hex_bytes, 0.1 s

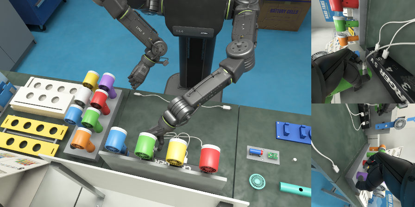R -182 803 641, -62 77 15, -25 -1 -97, 13, tips 14 21 91, 14 58 92, 6 37 62, -8 33 56, -18 33 50. L -96 789 304, -13 68 -72, 96 -8 -26, 3, tips 17 -28 90, 15 -49 92, 5 -38 53, -9 -37 47, -18 -36 42. Base. Camera 1701, -8 83 54, 99 10 0

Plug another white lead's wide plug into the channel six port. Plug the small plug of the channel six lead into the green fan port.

800800800800800800D588008008008008008008008008008008008008008008008067EB7EF8607F57A8FFF800800800800800800800800800800800800800800800800800800
